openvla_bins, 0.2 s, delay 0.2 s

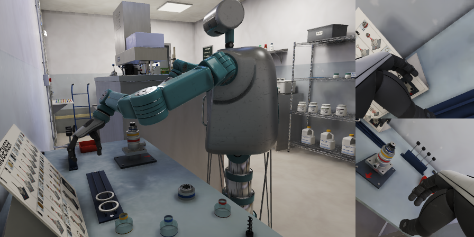R -68 -96 1321, 3 98 17, -91 9 -40, 38, tips 14 20 124, 24 73 125, 7 73 125. L -337 135 871, 3 98 17, 77 -13 62, 75, tips 15 -1 125, 24 -91 126, 7 -92 126. Base. Camera 393, -3 -98 -18

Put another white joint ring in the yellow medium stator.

128 128 128 128 128 128 101 128 128 128 128 128 128 128 128 128 128 128 128 128 128 128 199 128 128 128 128 128 128 128 128 128 93 156 119
